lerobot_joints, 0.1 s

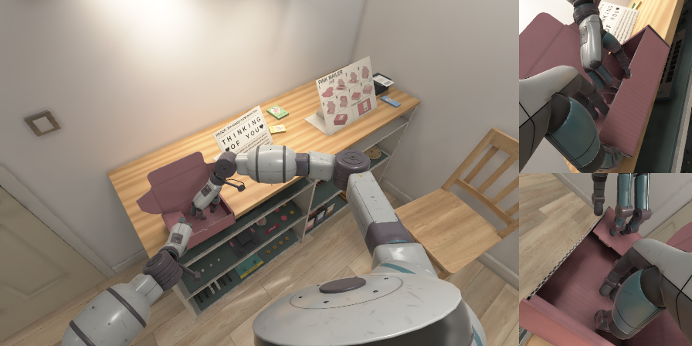R joints 106 38 -86 87 105 -55 -52, 778 -45 873, 11 2 -99, -1 100 2, 25, tips 21 36 152, 29 80 154, 6 83 155. L joints 105 56 -92 126 26 -48 43, 701 103 915, 43 3 -90, -67 69 -29, 59, tips 22 -20 152, 30 -98 154, 6 -100 154. Torso joints 415. Base. Camera 137 139 1839, 54 -38 -75, -59 -81 -1
{"right_j1.pos": 106.1, "right_j2.pos": 37.9, "right_j3.pos": -85.7, "right_j4.pos": 87.4, "right_j5.pos": 105.1, "right_j6.pos": -54.8, "right_j7.pos": -52.1, "right_grip.pos": 21, "right_thumb_x.pos": 20.6, "right_thumb_y.pos": 36.1, "right_thumb_z.pos": 152.0, "right_index_x.pos": 28.6, "right_index_y.pos": 80.4, "right_index_z.pos": 153.9, "right_middle_x.pos": 5.9, "right_middle_y.pos": 82.9, "right_middle_z.pos": 154.6, "left_j1.pos": 105.0, "left_j2.pos": 56.4, "left_j3.pos": -91.8, "left_j4.pos": 125.6, "left_j5.pos": 25.8, "left_j6.pos": -47.8, "left_j7.pos": 43.3, "left_grip.pos": 50, "left_thumb_x.pos": 22.5, "left_thumb_y.pos": -19.6, "left_thumb_z.pos": 152.5, "left_index_x.pos": 30.1, "left_index_y.pos": -97.8, "left_index_z.pos": 154.1, "left_middle_x.pos": 5.6, "left_middle_y.pos": -100.4, "left_middle_z.pos": 153.9, "t1.pos": 415.4, "forward.pos": 0.0, "left.pos": 0.0, "turn_left.pos": 0.0}

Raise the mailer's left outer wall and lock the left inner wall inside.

{"right_j1.pos": 105.3, "right_j2.pos": 37.7, "right_j3.pos": -86.3, "right_j4.pos": 86.7, "right_j5.pos": 104.8, "right_j6.pos": -54.7, "right_j7.pos": -53.0, "right_grip.pos": 25, "right_thumb_x.pos": 21.4, "right_thumb_y.pos": 32.5, "right_thumb_z.pos": 153.0, "right_index_x.pos": 29.3, "right_index_y.pos": 82.1, "right_index_z.pos": 154.8, "right_middle_x.pos": 5.9, "right_middle_y.pos": 82.8, "right_middle_z.pos": 154.7, "left_j1.pos": 113.1, "left_j2.pos": 57.6, "left_j3.pos": -99.8, "left_j4.pos": 120.6, "left_j5.pos": 41.4, "left_j6.pos": -33.1, "left_j7.pos": 24.7, "left_grip.pos": 51, "left_thumb_x.pos": 22.5, "left_thumb_y.pos": -18.3, "left_thumb_z.pos": 152.4, "left_index_x.pos": 30.1, "left_index_y.pos": -98.1, "left_index_z.pos": 154.0, "left_middle_x.pos": 5.7, "left_middle_y.pos": -99.4, "left_middle_z.pos": 153.9, "t1.pos": 414.6, "forward.pos": 0.0, "left.pos": 0.0, "turn_left.pos": 0.0}
